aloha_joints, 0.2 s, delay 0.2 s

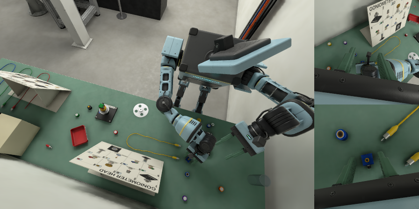R joints 108 -6 -78 63 -131 97 91, 619 40 32, 37 -19 -91, -46 -89 0, 49. L joints 150 32 -83 81 -75 71 10, 605 88 404, 49 -50 -71, -71 -70 -1, 48. Torso joints 369. Base. Camera 771 -147 986, -42 -10 -90, -29 96 3
[2.610, 0.559, -1.449, 1.418, -1.302, 1.244, 0.174, 0.44, 1.885, -0.102, -1.366, 1.092, -2.290, 1.693, 1.592, 0.45, 0.369, 0.000, 0.000, 0.000]

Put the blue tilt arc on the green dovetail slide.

[2.610, 0.559, -1.449, 1.418, -1.301, 1.244, 0.173, 0.44, 1.868, -0.104, -1.379, 1.073, -2.301, 1.665, 1.587, 0.45, 0.369, 0.000, 0.000, 0.000]
